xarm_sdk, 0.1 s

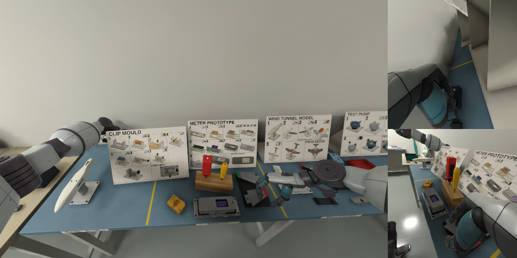R 389 -342 87, -30 30 -91, 71 71 0, 34, tips 21 31 153, 30 85 154, 6 86 154. L 811 377 26, 4 -11 -99, -38 92 -12, 0, tips 24 -46 134, 28 -68 136, 9 -54 84. Base. Camera 134 -3 688, 79 -3 -61, -4 -100 0
right.set_servo_cartesian([388.9, -341.7, 87.0, 179.8, -25.1, 135.1])
right.set_gripper_position(244)
right.move_thumb(20.9, 30.8, 152.9)
right.move_index(29.8, 84.8, 154.3)
right.move_middle(6.1, 85.8, 154.2)
left.set_servo_cartesian([810.9, 377.4, 25.9, -173.2, -0.2, -157.5])
left.set_gripper_position(0)
left.move_thumb(24.4, -45.6, 133.6)
left.move_index(27.6, -68.3, 135.7)
left.move_middle(8.8, -54.1, 83.8)
base.move(0.0, 0.0, 0.0)

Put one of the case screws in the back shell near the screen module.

right.set_servo_cartesian([388.8, -341.8, 87.2, 179.8, -25.1, 135.1])
right.move_thumb(21.1, 30.8, 153.0)
right.move_index(29.8, 84.7, 154.3)
left.set_servo_cartesian([810.7, 385.1, 46.7, -173.2, -0.2, -157.5])
left.move_thumb(24.6, -48.5, 131.5)
left.move_index(28.3, -64.4, 133.7)
left.move_middle(8.8, -54.1, 83.6)
base.move(0.0, -0.1, 0.0)
